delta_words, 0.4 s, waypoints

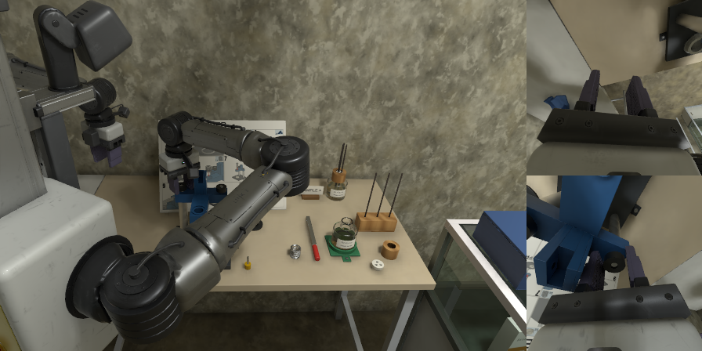R -195 576 868, 0 100 0, -75 0 -66, 34. L -389 505 875, 0 100 0, 90 0 -43, 42. Base. Camera 763, 3 52 85, 100 -6 0

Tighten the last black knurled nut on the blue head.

R up 1 ccw 1 close 34 L right 0 cw 1 B500500500
